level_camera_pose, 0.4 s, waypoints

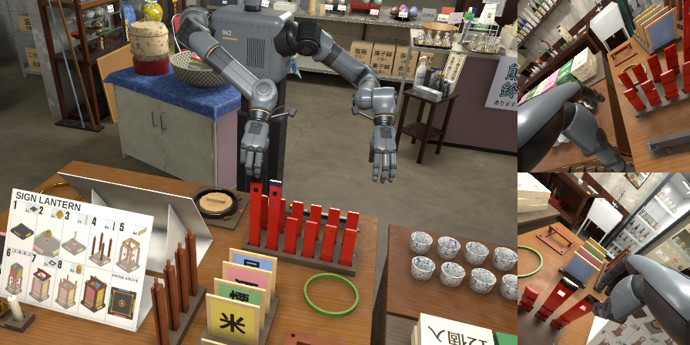R 17 636 1075, -3 100 -6, -27 -7 -96, 22, tips 17 27 124, 25 66 125, 6 66 125, -13 40 67. L 394 685 1188, 0 100 1, 2 -1 100, 96, tips 17 13 122, 29 -106 123, 6 -107 125, -18 -107 121. Base. Camera 938, 2 51 86, 100 -4 0
R504659519497600494473493404022t500500500i500500500m500500500r500500500 L599671547500600501502499600096t500500500i500500500m500500500r500500500 B500500500

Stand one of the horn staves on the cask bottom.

R505666518497600494474493404022
